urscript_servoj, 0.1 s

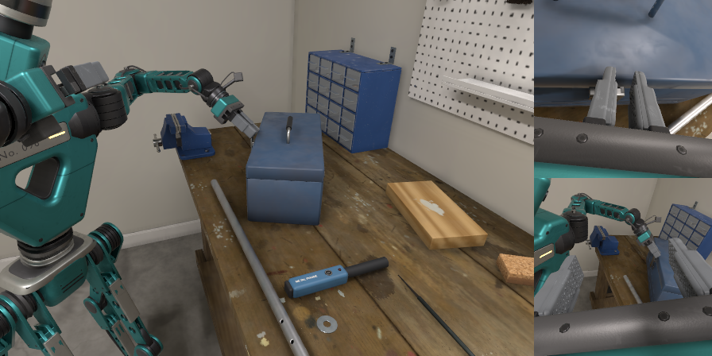R joints 65 26 -16 106 -48 80 -46, 325 -61 421, -38 92 -7, 84 37 39, 94. L joints 94 126 -86 134 -96 45 23, 345 464 175, 80 1 -60, 12 -98 15, 18. Torso joints 205. Camera 787 -392 549, -37 80 -48, 91 42 0
servoj([1.1426, 0.4536, -0.2836, 1.8564, -0.8320, 1.3917, -0.8000]) # right
rq_move(0) # right
servoj([1.6478, 2.1973, -1.4962, 2.3383, -1.6820, 0.7916, 0.4056]) # left
rq_move(206) # left
set_torso([0.205])

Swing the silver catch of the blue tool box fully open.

servoj([1.1439, 0.4514, -0.2867, 1.8509, -0.8337, 1.3930, -0.8024]) # right
servoj([1.6432, 2.1852, -1.5161, 2.3274, -1.7037, 0.7694, 0.4128]) # left
